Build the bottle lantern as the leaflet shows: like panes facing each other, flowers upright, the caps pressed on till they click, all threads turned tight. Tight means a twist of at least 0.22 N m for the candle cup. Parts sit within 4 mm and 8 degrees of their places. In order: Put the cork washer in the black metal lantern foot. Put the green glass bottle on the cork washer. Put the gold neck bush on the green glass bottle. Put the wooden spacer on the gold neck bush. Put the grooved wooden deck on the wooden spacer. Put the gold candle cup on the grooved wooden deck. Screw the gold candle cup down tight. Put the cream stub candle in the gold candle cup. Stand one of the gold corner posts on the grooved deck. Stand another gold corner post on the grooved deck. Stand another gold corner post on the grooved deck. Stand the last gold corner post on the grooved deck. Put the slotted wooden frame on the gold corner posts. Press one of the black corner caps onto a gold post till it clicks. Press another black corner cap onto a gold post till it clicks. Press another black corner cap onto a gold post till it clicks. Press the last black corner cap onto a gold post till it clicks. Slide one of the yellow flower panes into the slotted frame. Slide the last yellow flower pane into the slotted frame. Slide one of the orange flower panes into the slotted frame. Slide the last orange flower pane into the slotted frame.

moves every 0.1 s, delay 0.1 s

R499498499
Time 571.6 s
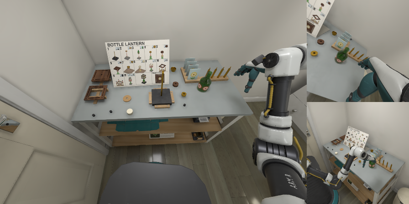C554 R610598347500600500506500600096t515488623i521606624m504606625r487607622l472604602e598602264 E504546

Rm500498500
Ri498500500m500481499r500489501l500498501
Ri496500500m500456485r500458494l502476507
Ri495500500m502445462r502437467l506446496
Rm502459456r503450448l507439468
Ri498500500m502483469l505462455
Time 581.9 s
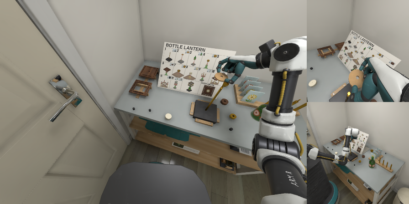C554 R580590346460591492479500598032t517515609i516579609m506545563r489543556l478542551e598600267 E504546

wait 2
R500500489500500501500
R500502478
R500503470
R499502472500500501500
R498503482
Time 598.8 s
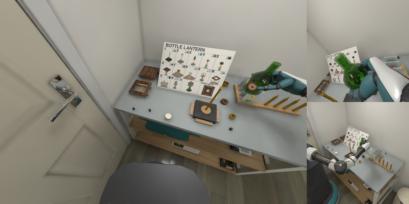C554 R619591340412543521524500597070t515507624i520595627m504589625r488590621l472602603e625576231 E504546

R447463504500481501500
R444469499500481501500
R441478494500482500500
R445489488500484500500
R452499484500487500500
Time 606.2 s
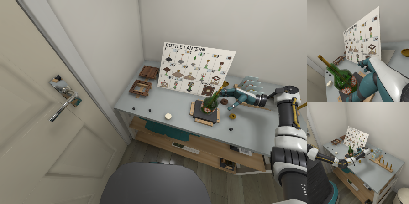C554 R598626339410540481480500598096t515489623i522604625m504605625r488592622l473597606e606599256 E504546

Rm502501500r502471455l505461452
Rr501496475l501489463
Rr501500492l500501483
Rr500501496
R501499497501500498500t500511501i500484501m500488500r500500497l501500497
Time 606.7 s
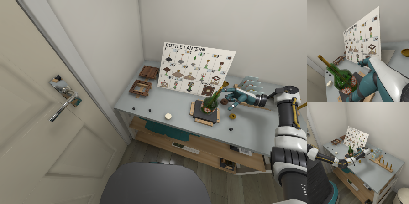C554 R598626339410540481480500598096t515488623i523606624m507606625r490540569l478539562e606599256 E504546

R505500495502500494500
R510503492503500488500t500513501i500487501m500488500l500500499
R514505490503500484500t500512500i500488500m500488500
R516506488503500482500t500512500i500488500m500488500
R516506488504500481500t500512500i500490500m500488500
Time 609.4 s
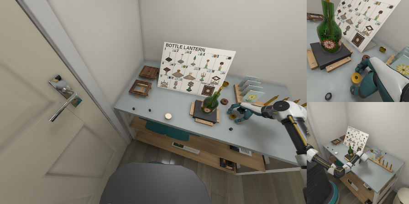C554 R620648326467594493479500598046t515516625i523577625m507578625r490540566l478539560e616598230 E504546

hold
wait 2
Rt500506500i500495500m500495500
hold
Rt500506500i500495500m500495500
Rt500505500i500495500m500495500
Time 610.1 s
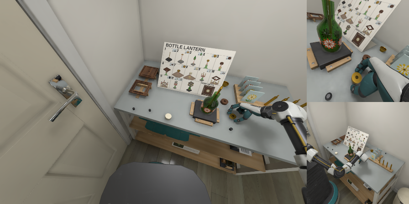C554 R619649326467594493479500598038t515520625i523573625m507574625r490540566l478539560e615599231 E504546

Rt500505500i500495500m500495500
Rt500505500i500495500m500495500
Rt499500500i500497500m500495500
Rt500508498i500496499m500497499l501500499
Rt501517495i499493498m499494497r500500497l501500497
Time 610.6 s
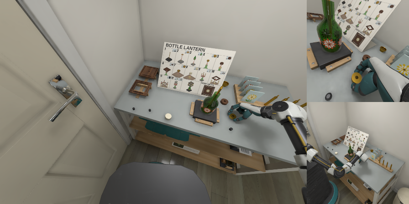C554 R619649326467594493479500598029t515523625i524567626m507568626r490540566l478539560e615599231 E504546

Rt502524493i499491497m499492496
R498491499t502522493i499490497m499491496r500500497l501500497
R497477500500501500500i499489497m500489497r500500497l501500497
R492462501501502500500t502521494
R484453503500503500500r500500497l500500498
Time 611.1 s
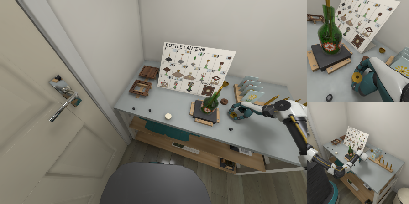C554 R619644326467594493480500598026t515527624i524567625m506568625r490540561l479539555e617597230 E504546

R477449505500504500500m500489496r500500497l500500498
R474447507500505500500
R474447507500505500500i498489497r500501498l500501498
R474447507500505500500
R474447507500505500500
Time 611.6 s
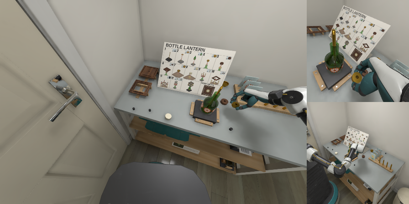C554 R608621329467594495487500599026t515527624i524567625m506568625r490540558l479540552e623585227 E504546

R474447506500505500500r499501499l500501499
R472447507500505501500
R471448507500505501500
R469450508501506500500r500502499l500501499
R467452509500506500500
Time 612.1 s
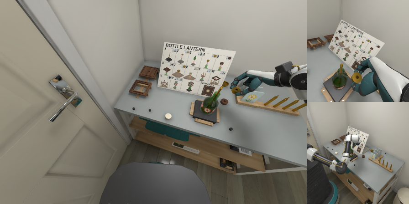C554 R596596333466594499496500600026t515526624i524567625m506568625r490542557l478541551e622586235 E504546

R465463509500506500500
R466480509500506500500
R473495507500505500500
R485500503
R494501500
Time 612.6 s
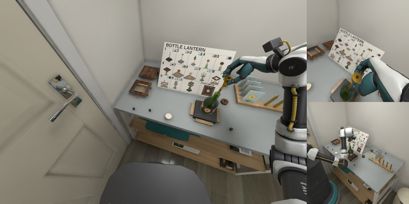C554 R582585337466594502506500600026t515526624i524567625m506568625r490543556l478542551e606599257 E504546

hold
R499499499
hold
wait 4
R499499500
hold
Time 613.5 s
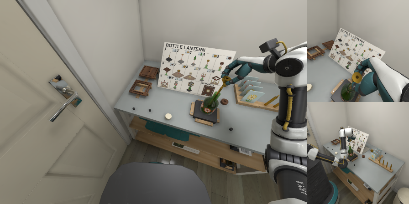C554 R581586337466594502506500600026t515526624i524567625m506568625r490543556l478542551e604600258 E504546

hold
hold
R497504494500500497500
R495510491501500495500
R495512492
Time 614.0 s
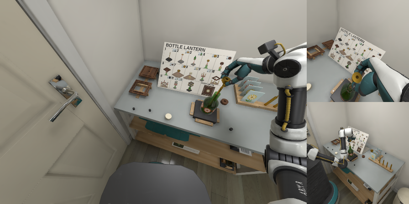C554 R581587336468595502505500600026t515526624i524567625m506568625r490543556l478542551e604601258 E504546

R497509496
R499507499
R499508499
R499513499
R499519499
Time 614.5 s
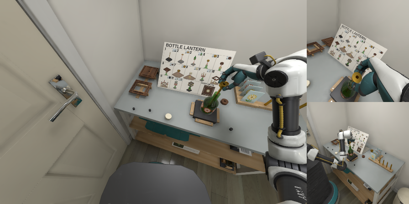C554 R580593335470595503506499600026t515526624i524567625m506568625r490543556l478542551e604604253 E504546

R499525499
R498525500t503521494i498489497
R498521500
R498515499
R499507499
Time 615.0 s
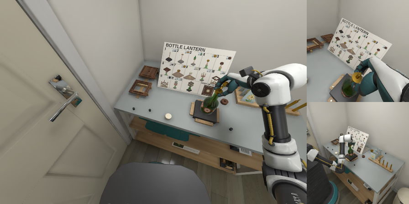C554 R580603335470595503505499600026t516526624i524567625m506568625r490543556l478542551e603609247 E504546

R498502499
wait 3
Rt501511498i499494499m500495498
Rt499500500i500499500m500499500
Rt500498500i500502500m500502500
Rt500496500i500504500m500504500
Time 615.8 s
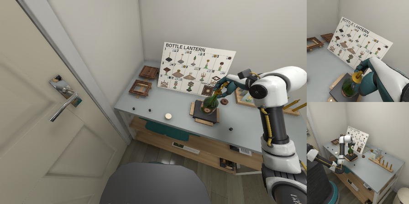C554 R580605335470595503506499600027t516525625i524567626m506568625r490543556l478542551e603610246 E504546

Rt500494500i500507500m500506500r500499502l500499501
Rm500506500r500497504l501498505
Rt500497500i500503500m500503500r500499505l500499504
Rr500499503l501498504
R499491500m500499500r500500502l501499504
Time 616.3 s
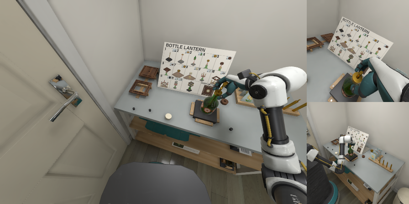C554 R580606335470595503505499600041t515519625i524574626m506575625r490541560l478540555e603610246 E504546

R499479499r500500502l501499504
R499468499r500500502
R499463499r500500502
R499469499r500500502l500500501
R499480499r500500502
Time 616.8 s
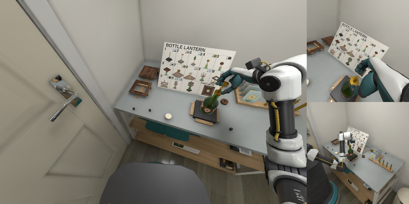C554 R580596335470595503505499600040t515519625i524574626m506574625r490541563l479539559e604606251 E504546

hold
Rr500499501
Rr500499501
R499498500
hold
R500499499500501500500t500495500i500506500m500506500
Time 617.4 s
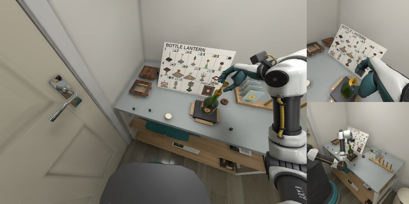C554 R580592335470595503506499600040t515519625i524574626m506574625r490540566l479539559e605604253 E504546

R509502498500505500500t500493500i500508500m500508500
R521508498500510500500
R534515500500515501500
R540522501500518502500t500498500
R543529505500519502500
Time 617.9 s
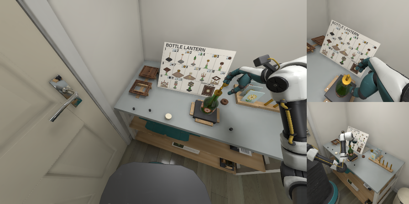C554 R590596335470595507520499598055t515512625i524582626m506582625r490540566l479539559e610601246 E504546

R542534508500518501500
R538538512500516501500
R534541514501513500500
R530543517501511500500
R528545519500510500500
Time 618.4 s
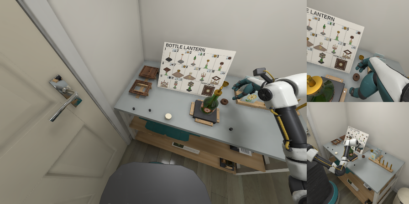C554 R609614341470594515545500589056t515511625i524582626m506582625r490540566l479539559e612602237 E504546

R524546521500508500500
R520546521500506500500
R516542519
R512533517501503499500
R507519511
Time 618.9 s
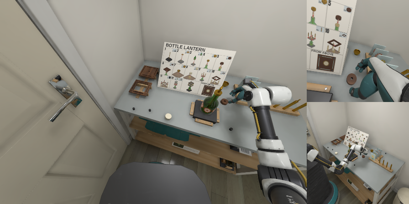C554 R619634350471594517553501585056t515511625i524582626m506582625r490540566l479539559e600612245 E504546

R502508505
hold
R499499500500500500500
hold
hold
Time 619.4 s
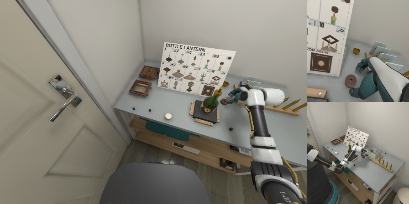C554 R621640353472594519555500584056t515511625i524582626m506582625r490540566l479539559e597614248 E504546

hold
R496506500
R494515501
R492522502
R494519503
R495514502
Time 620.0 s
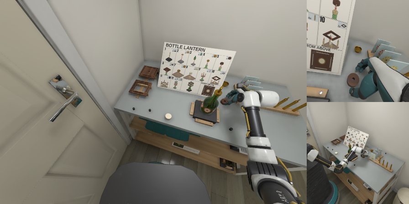C554 R620645354472594518555500584056t515511625i524582626m506582625r490540566l479539559e594616249 E504546

R498507500
hold
hold
R498501499
hold
Rm500501501
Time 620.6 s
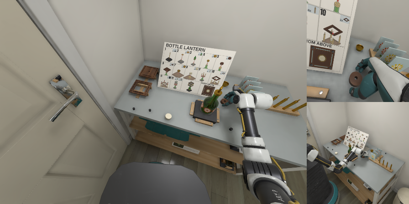C554 R619649355472594519555499584055t515511625i524582626m506582625r490540566l479539559e592617249 E504546

Rt500505500i500495500m500496501
hold
Rt500505500i500495500m500495501
Rt500504500i500495500m500495500
R498501498t500504500i500495500m500495500
Rt500504500i500494500m500495500
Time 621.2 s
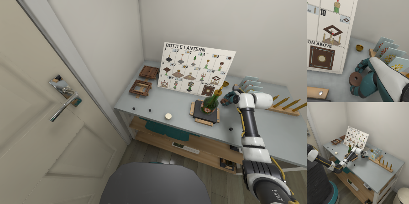C554 R619649355473594519555499584046t515517625i524576626m507579625r490540566l479539559e592617249 E504546

Rt500504500i500494500m499495500
Rt500499500i500499500m499495500
Rm499495500
Rt500505499i499495499m500499500
Rt501515497i499491498m500497499r500501498l500501498
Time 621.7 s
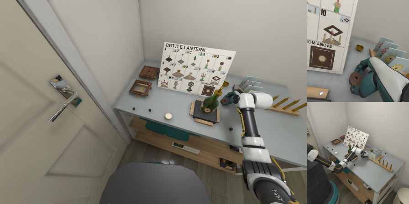C554 R619649355472594519555499584041t515518625i524573626m506575625r490540566l479539559e592617249 E504546

Rt501522495i499488497m500493498r500500497l501500497
R498492497t502523495i499487497m499492498r500500497l501501497
R496477497i498486497m499491498r500500497l501501497
R490459495500498500500t503518496i498488497m500493498r500500497
R483446493500496500500t502514497i498490498m500495499r500500497l500500498
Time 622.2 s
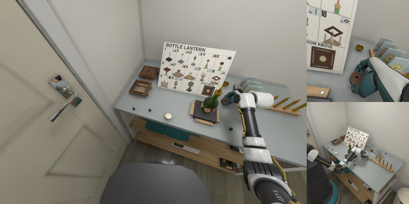C554 R618647354472594519555500584036t514521624i525571625m506573625r490540562l479540556e593617249 E504546

R477441489500495500500r500500497l500500498
R475440489500495501500t502517497i498489498m500494499l500500498
R475440489500495501500t502519496i498487497m500493498r500501497l500501498
R475441489500495500500t503521495i498486497m500492498l500501498
R473441488500494500500
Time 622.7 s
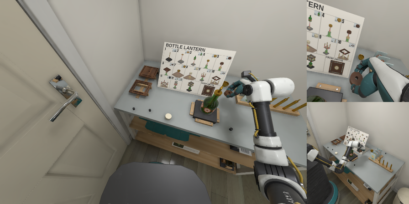C554 R609621350470594517549500587036t515521624i524571626m506573625r490540558l479540553e599612248 E504546

R471442488500494500500r499501499l500501499
R469444487500493501500
R465447485499492500500
R463456483499492500500r500502499
R461468484500492500500
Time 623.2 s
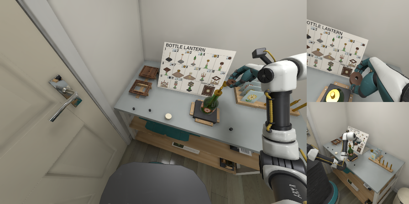C554 R595594344469594514540499592036t515521624i524571626m506573625r490542556l478542551e601605256 E504546

R469481487500493501500
R481490492
Rt502519495i498488497m500494498
R498498499t501515497i498490498m500496499
hold
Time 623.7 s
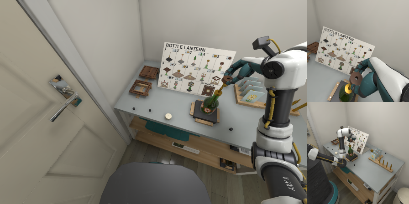C554 R584586338468594511532500595036t515521624i524571626m506573625r490543556l478542551e598605262 E504546

hold
hold
R495502496500500499500
R492506492501500498500
R490508490501500497500
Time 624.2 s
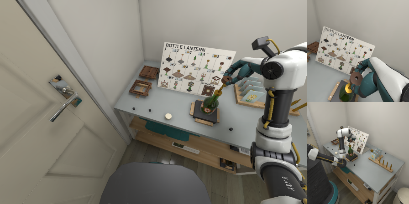C554 R583586338468594511532500595036t515521624i524571626m506573625r490543556l478542551e598605262 E504546

R491507491
R494507494
R496508497
R498508499
R499508500
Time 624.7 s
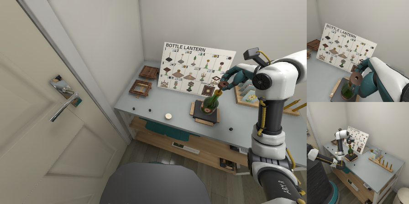C554 R580591335470595512532498595036t515521624i524571626m506573625r490543556l478542551e596609258 E504546

R499513500
R499519499
R498519499
R499515499
R499507500
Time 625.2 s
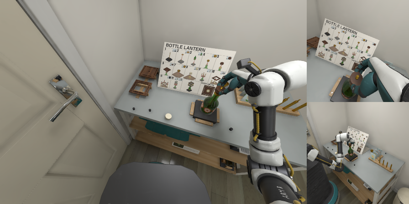C554 R580599335470595512532498595036t515521624i524571626m506573625r490543556l478542551e595613253 E504546

hold
Rt502516497i499489497m501495499
Rt502518496i499487497m501494498
R498499499t502520495m500493498
R498499499t501510498i499493499m500496499
Rt499500500i499500500m499500500
